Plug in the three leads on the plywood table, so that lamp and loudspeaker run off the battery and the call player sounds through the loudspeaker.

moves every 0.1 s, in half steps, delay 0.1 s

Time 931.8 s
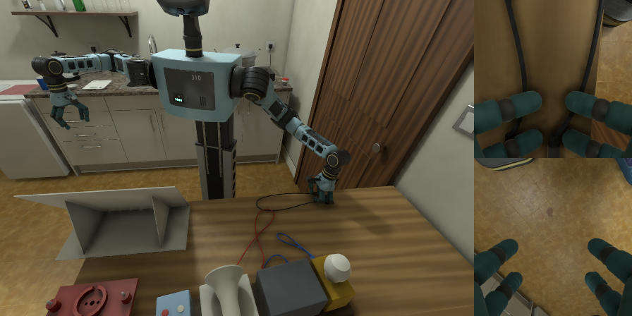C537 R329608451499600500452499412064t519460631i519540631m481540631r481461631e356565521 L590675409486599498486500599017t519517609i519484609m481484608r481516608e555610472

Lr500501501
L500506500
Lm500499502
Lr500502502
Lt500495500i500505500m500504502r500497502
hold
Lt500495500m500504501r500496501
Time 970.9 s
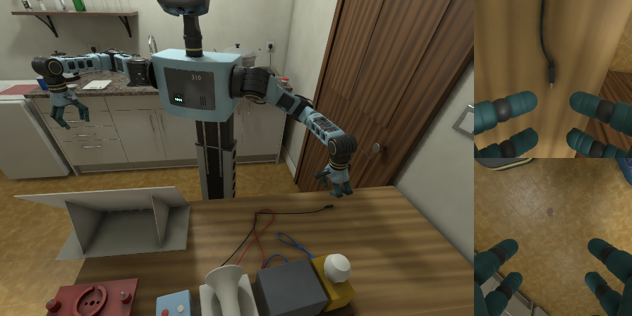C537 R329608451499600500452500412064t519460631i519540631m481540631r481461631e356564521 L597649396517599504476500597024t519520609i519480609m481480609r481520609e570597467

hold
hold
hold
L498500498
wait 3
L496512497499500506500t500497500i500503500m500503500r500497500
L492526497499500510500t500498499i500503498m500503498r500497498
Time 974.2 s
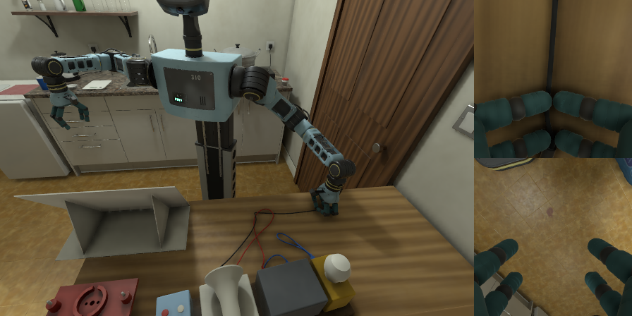C537 R329609451499600500452499412064t519460631i519540631m481540631r481461631e356564521 L590675393489599497476500597000t519507609i519492609m481491608r481509608e565606463

Lt500495500i500505500r500502501
Lt500494499i500506499
Li500506499
hold
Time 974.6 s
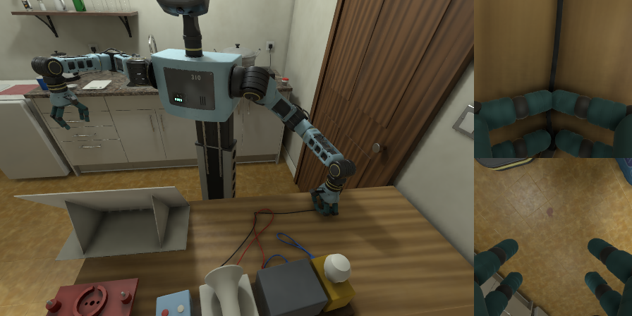C537 R329609451499600500452499412064t519460631i519540631m481540631r481461631e356564521 L590675393489599497476500597000t519504611i519493611m481490608r481510608e565606463

Li500507498
Lt500496497i500504497m500501500r500499500
Lt500494495i500506495m500504498r500496498
Lt500493494i500508493m500506497r500494497
L502502500
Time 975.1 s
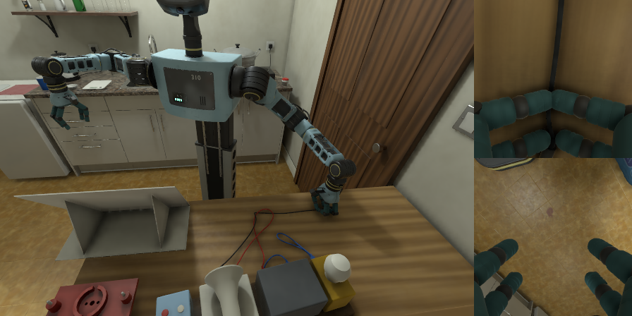C537 R329609451499600500452499412064t519460631i519540631m481540631r481461631e356564521 L590675393488599497476500597000t519504611i519493611m481491608r481510608e565606463

L502496500
L502482502
L500470502t500495497i500507496m500503499r500498499
L500462502i500506496m500502498
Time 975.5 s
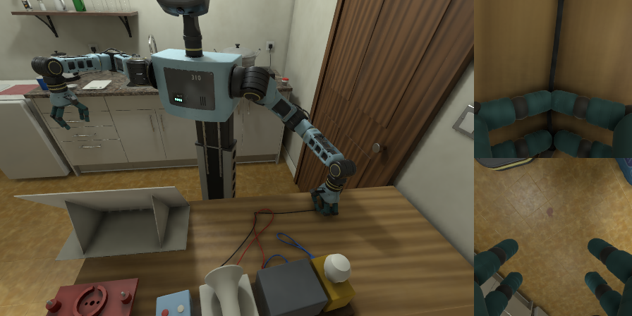C537 R329608451499600500452500412064t519460631i519540631m481540631r481461631e356564521 L590675393488599497476500597000t519503610i519493610m481492608r481508608e565606463

L498466500m500502498
L500476500t500495496
hold
hold
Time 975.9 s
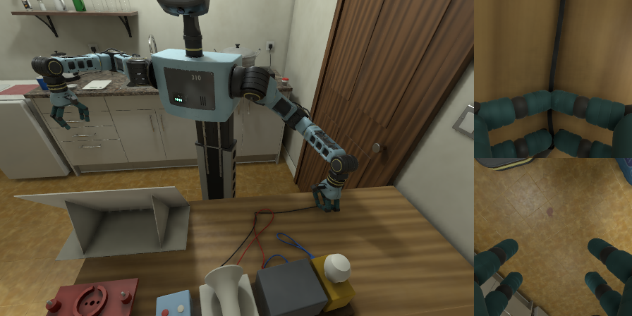C537 R329608451499600500452499412064t519460631i519540631m481540631r481461631e356564521 L590670394489599497476500597000t519503611i519492610m481492608r481508608e566605464

Li500508495m500502499
Lt500495496m500502499r500498499
Lt500496495i500509494m500503498
Lr500497498
Lt500498496i500508495m500501499r500499499
Lt500504498i500500497m500496501r500504501
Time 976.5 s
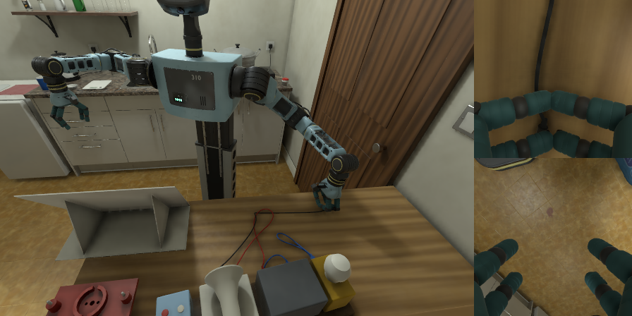C537 R329608451499600500452499412064t519460631i519540631m481540631r481461631e356564521 L590669394488599497476500597000t519504610i519493610m481494606r481507607e566604464

Lt500513499i500490499m500489502r500511502
Lt500515499i500485499m500487502r500512502
Li500487501
Lm500494501
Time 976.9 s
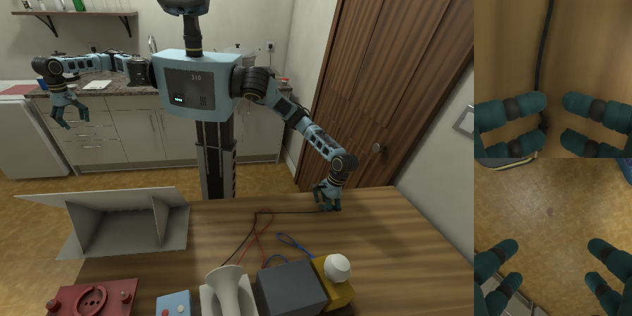C537 R329608451499600500452499412064t519460631i519540631m481540631r481461631e356564521 L590669394488599497476500597016t519517609i519484609m481484608r481516609e566604464

Lr500503500
Li500499500
Lt500500501r500501500
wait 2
L501504496500502500500
L503510494500504500500
L503520490500508500500
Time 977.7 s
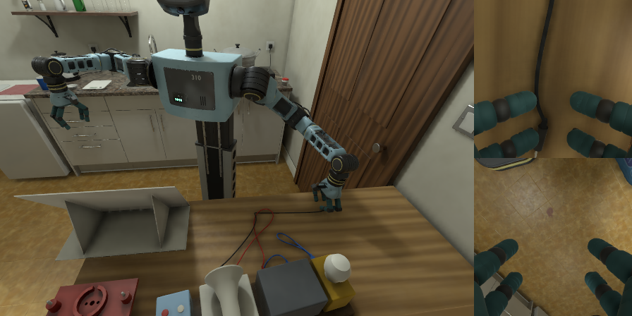C537 R329608451499600500452499412064t519460631i519540631m481540631r481461631e356564521 L590669394488599497477500597024t519520609i519480609m481480609r481520609e566604464

L503526490500508498500
L503530490500508498500
L501528492
L501524496
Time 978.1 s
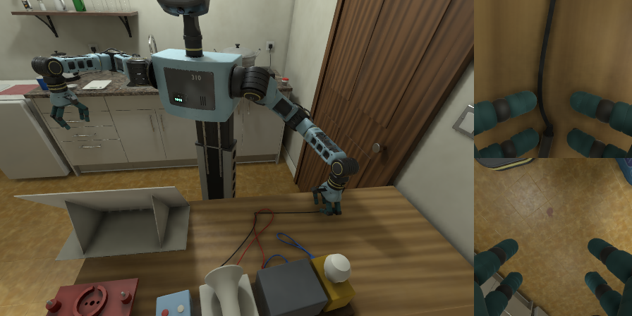C537 R329608451499600500452499412064t519460631i519540631m481540631r481461631e356564521 L591673392489599498480500598024t519520609i519480609m481480609r481520609e566605462

L500518498
hold
hold
Lr500500501
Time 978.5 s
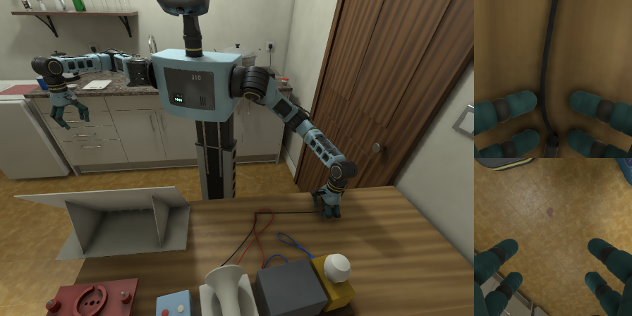C537 R329609451499600500452499412064t519460631i519540631m481540631r481461631e356564521 L591675392489599498481500598024t519520609i519480609m481480608r481520608e566606461

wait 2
Lt500495500i500505500m500504501r500496501
hold
Lt500495500i500505500m500504501r500496501
Lt500495500i500505500m500504501r500496501
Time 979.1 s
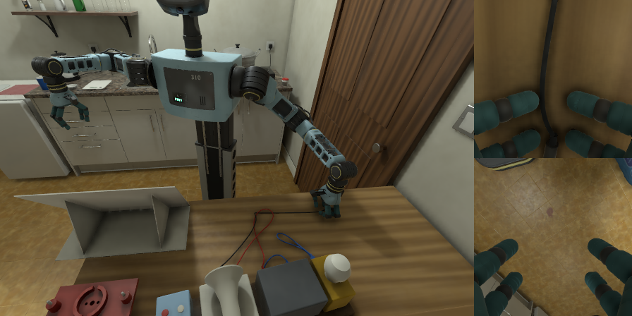C537 R329609451499600500452499412064t519460631i519540631m481540631r481461631e356564521 L591675392490599498482500598018t519517609i519482609m481483608r481517608e566606461

Lt500495500i500505500m500504501r500496501
Lt500495500i500505500m500504501r500496501
Lt500495500i500505500m500504501r500496501
Lt500495500i500505500m500504502r500496502
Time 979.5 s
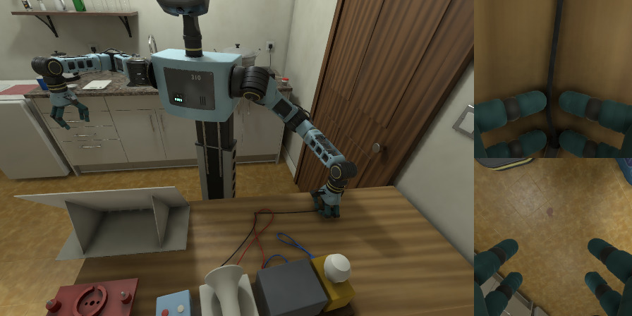C537 R329609451499600500452499412064t519460631i519540631m481540631r481461631e356564521 L591675391490599498482500598007t519511609i519488609m481487608r481513608e566606461

Lt500495500i500505500m500504502
Lt500495500i500505500m500504502r500502502
Lt500494500i500506500m500499501r500502501
Lt500494499i500502499
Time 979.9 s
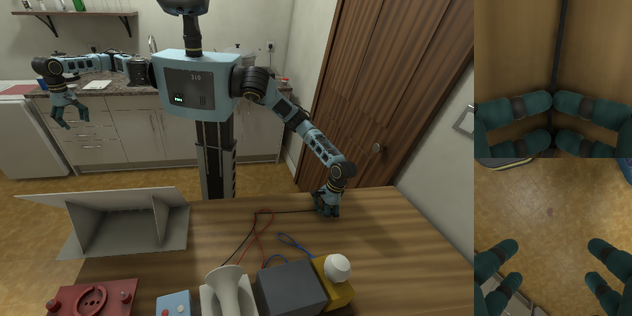C537 R329609451499600500452499412064t519460631i519540631m481540631r481461631e356564521 L591675391490599498482500598000t519507610i519492610m481491609r481510609e566606461

Lt500497497i500504497m500502499r500497499
Lt500496495i500507494m500505498r500494498
Lt500495494i500510493m500508497r500492497
hold
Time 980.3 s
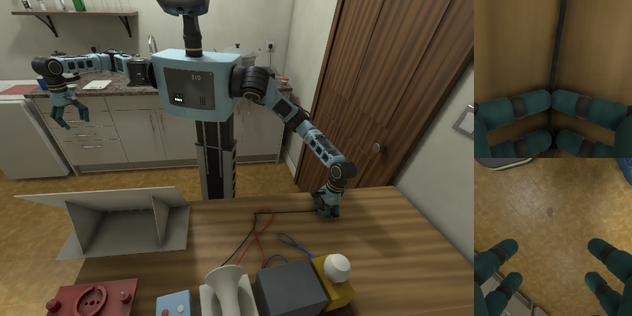C537 R329609451499600500452499412064t519460631i519540631m481540631r481461631e356564521 L591675391490599498482500598000t519505611i519491611m481492608r481510608e566606461

hold
Lt500496497i500506496m500504498r500496498
hold
hold
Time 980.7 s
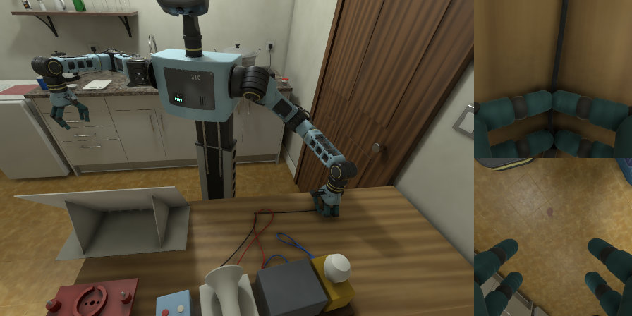C537 R329609451499600500452499412064t519460631i519540631m481540631r481461631e356564521 L591675391490599498482500598000t519505610i519492610m481493608r481509608e566606461

hold
hold
L500502502
L500496502
L500484502
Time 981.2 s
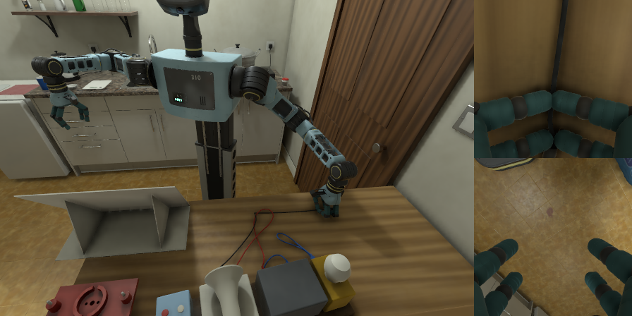C537 R329609451499600500452499412064t519460631i519540631m481540631r481461631e356564521 L591675392490599498482500598000t519505610i519492610m481493608r481509608e566606461

L500472500r500496498
L500464500
L502466500
L500476500
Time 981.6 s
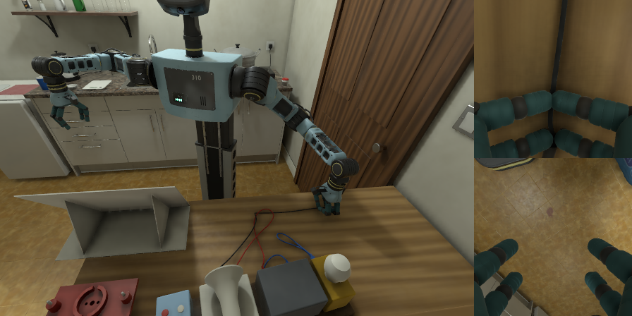C537 R329608451499600500452499412064t519460631i519540631m481540631r481461631e356564521 L591671392489599498481500598000t519505610i519492610m481492609r481509609e567605462

L500486500
hold
hold
hold
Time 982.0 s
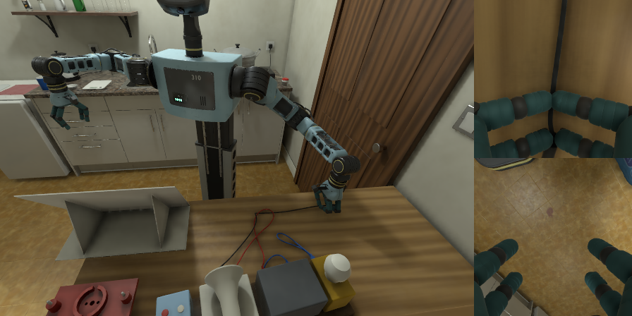C537 R329608451499600500452500412064t519460631i519540631m481540631r481461631e356564521 L591669392489599498481500598000t519505610i519492610m481492609r481509609e567604462

hold
hold
hold
hold
hold
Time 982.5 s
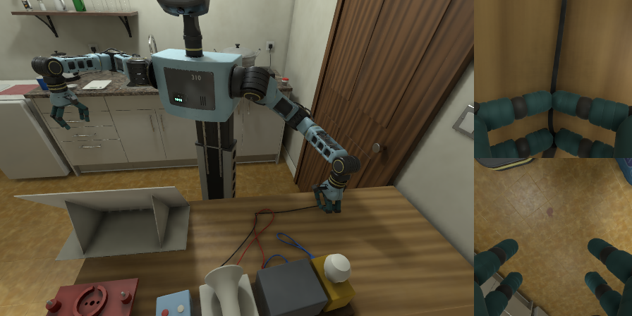C537 R329608451499600500452499412064t519460631i519540631m481540631r481461631e356564521 L591669392489599498481500598000t519505610i519492610m481492609r481509609e567604462

B503494500
B508482500
B514468500
B518460500
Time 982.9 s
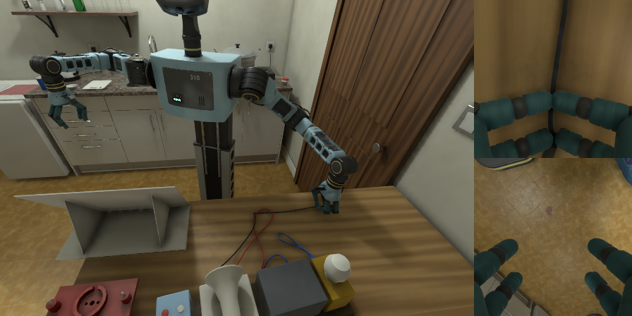C537 R326607450498600500452499412064t519460631i519540631m481540631r481461631e353564521 L587670391488599498481500598000t519505610i519492610m481492609r481509609e564604462

B518461500
B514470500
B507485500
hold
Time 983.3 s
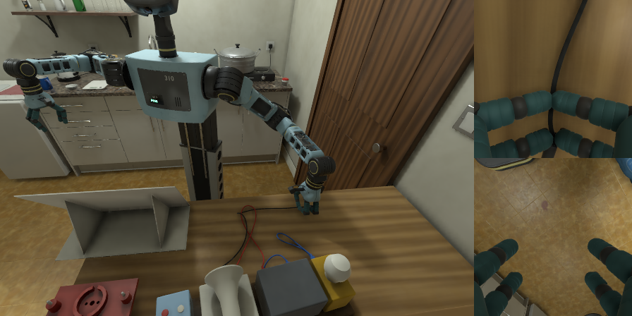C537 R306610447500600500452500412064t519460631i519540631m481540631r481461631e336564518 L568668388490599498482500598000t519505610i519492610m481492609r481509609e547604459

hold
hold
hold
hold
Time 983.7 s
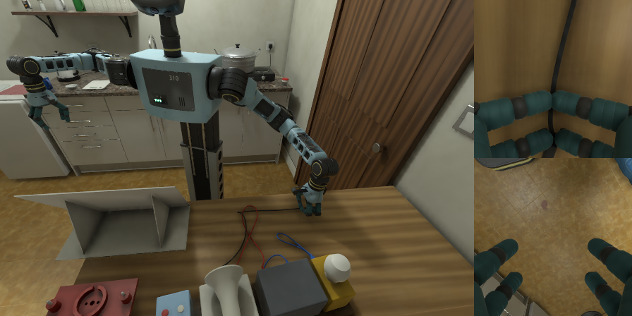C537 R310608448499600500452499412064t519460631i519540631m481540631r481461631e335564518 L571670389489599498481500598000t519505610i519492610m481492609r481509609e546604459

hold
hold
hold
hold
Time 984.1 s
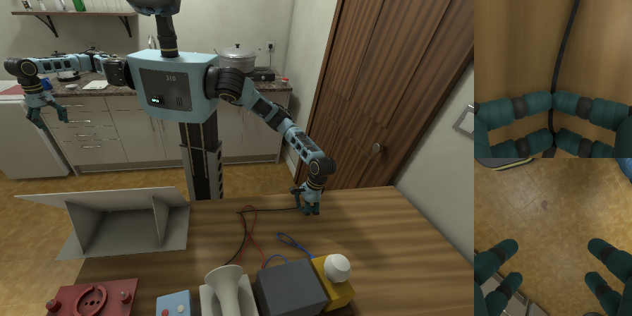C537 R308609447499600500452500412064t519460631i519540631m481540631r481461631e335564518 L570669388489599498481500598000t519505610i519492610m481492609r481509609e546604459

hold
hold
L494492499500502500500
L488484498500504500500
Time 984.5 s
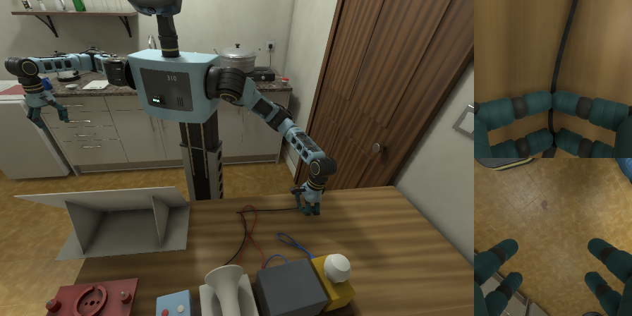C537 R308608447499600500452499412064t519460631i519540631m481540631r481461631e335564518 L570669389489599498481500598000t519505610i519492610m481492609r481510609e546604459

L473468494500510500500
L451454489500516500500
L424442482500524500500
L401438473500530498500
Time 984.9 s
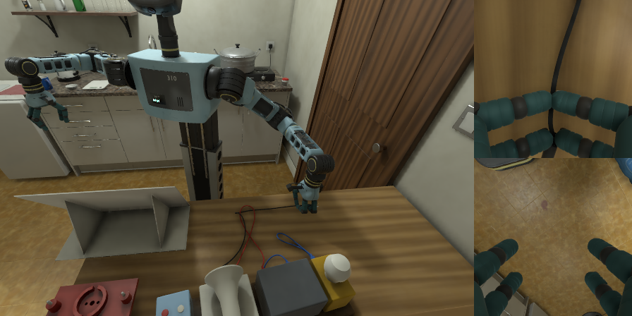C537 R309608447499600500452499412064t519460631i519540631m481540631r481461631e335564518 L566664387489599498487500599000t519505610i519492610m481492609r481510609e546603460

L381442466502536498500
L368450458502540500500
L361462453502542500500
L357472449500544500500
